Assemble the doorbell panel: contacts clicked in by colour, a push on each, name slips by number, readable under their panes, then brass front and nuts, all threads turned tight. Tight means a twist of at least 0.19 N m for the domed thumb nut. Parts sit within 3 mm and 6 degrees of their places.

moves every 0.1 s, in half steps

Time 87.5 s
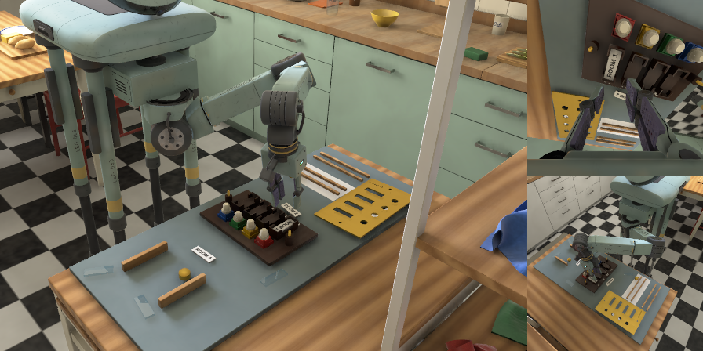C532 R517667497508598515410500545037e521623576

R511498557486410503500
R509500559486406501500
R509504557485410499500
R507510552487418499500e483516580
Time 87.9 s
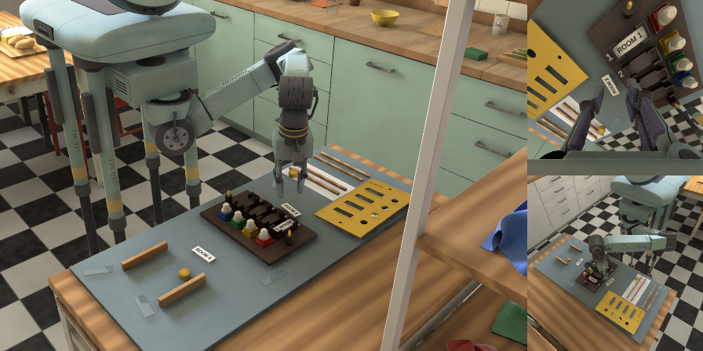C532 R519667509499600507402500480037e517621594

R506520544489430496500e490528566
R505528532491448498500e488518550
R504532520496470499500
R502530510500486498500
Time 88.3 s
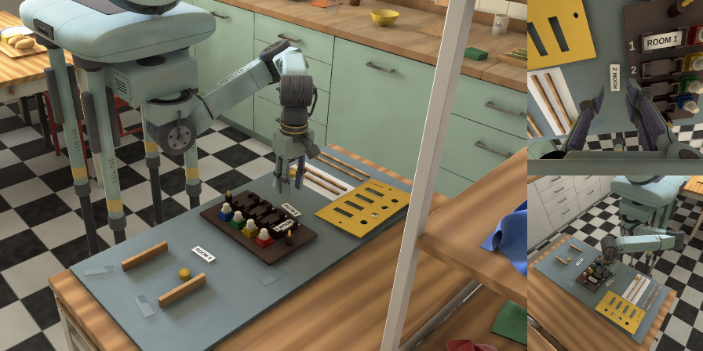C532 R520672517499600500418499443037e514625606

R500524502
R500516500
R498508500
hold
